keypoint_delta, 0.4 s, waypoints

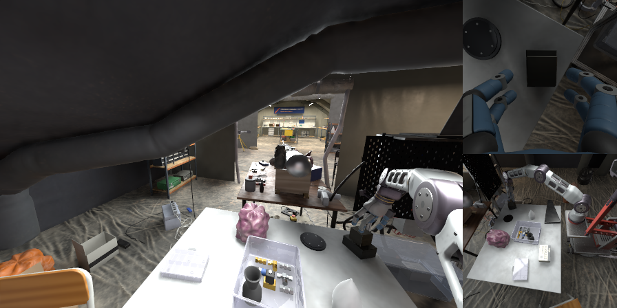R 616 463 619, -4 97 26, 98 -1 20, 78, tips 19 -47 147, 18 47 147, -18 47 147, -18 -47 147. Base. Camera 1336, 0 21 98, 100 0 0

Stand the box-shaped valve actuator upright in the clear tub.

R499549516497500503507500498t500500500i500500500m500500500r500500500 B500500500
